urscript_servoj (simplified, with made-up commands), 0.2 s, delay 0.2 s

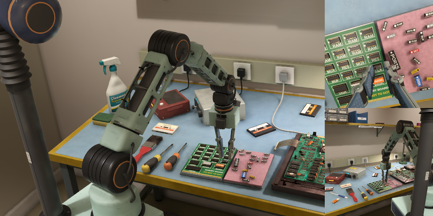R joints 1 45 3 90 -3 45 -12, 579 9 880, 0 0 -100, 27 -96 0, 23. Torso joints 377. Base. Camera -585 -769 1815, 65 60 -46, 63 -77 -10
servoj([0.0229, 0.7833, 0.0560, 1.5734, -0.0558, 0.7892, -0.2172])
rq_move(213)
set_torso([0.377])
set_base([0.000, 0.000, 0.0000])

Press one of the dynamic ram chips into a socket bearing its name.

servoj([0.0906, 0.8776, 0.0571, 1.3556, -0.0558, 0.9138, -0.2932])
rq_move(198)
